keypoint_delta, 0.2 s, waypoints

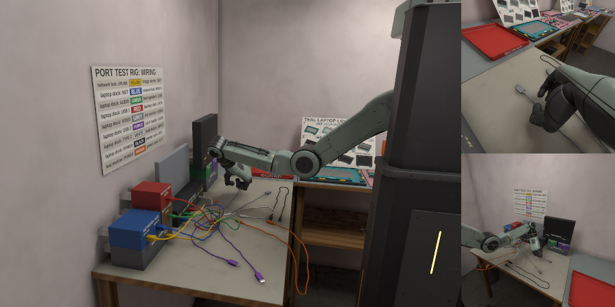R 29 503 1255, -20 89 41, 98 15 15, 7, tips 22 38 129, 24 75 131, 8 52 90, -13 48 80. Base. Camera 545, 0 27 96, 100 -1 0

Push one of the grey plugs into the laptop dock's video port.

R510511528511503503512503498t500500500i500500500m500500500r500500501 B500500500
